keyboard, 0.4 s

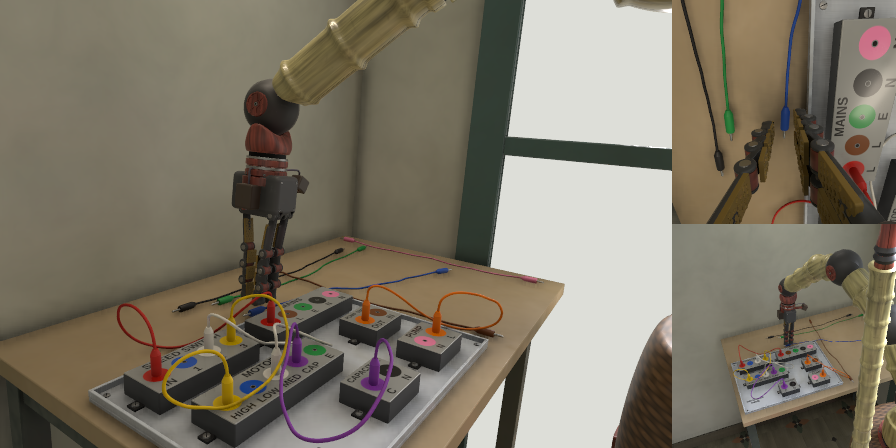R -109 272 722, -5 100 -9, 83 -1 -55, 22. Camera 316, 1 22 98, 100 -6 0

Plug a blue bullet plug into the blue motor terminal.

> d8 f25 w9 i4 e2 l3 x4
